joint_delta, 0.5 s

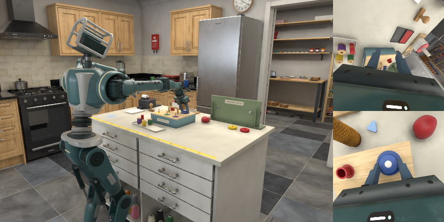R joints 90 14 -105 41 -91 59 30, 716 -170 96, 41 -1 -91, 2 -100 1, 46. L joints 121 51 -124 108 -91 46 155, 543 198 199, 50 -26 -83, 87 19 46, 40. Torso joints 444. Base. Camera -676 -1271 512, 71 66 -23, 68 -73 0

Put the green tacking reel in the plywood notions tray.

R499499499500499499501518
